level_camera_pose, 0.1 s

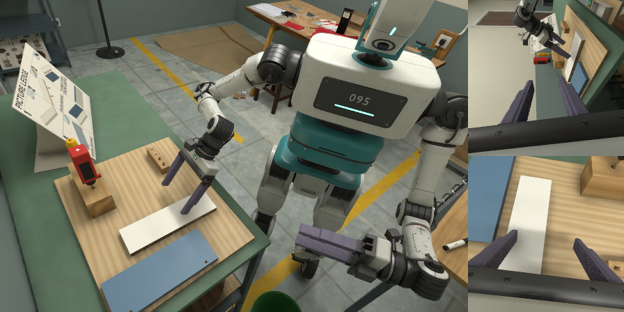R -109 695 503, -48 81 -34, -58 0 81, 115. L 219 555 312, -92 10 38, 15 99 9, 50. Base. Camera 757, 7 70 71, 99 -10 0
R473674376452581466442500581115 L555639328408510538515599509050 B500500500

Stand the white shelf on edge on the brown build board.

R473674374453581466441500581115 L555639328408510538515598509050
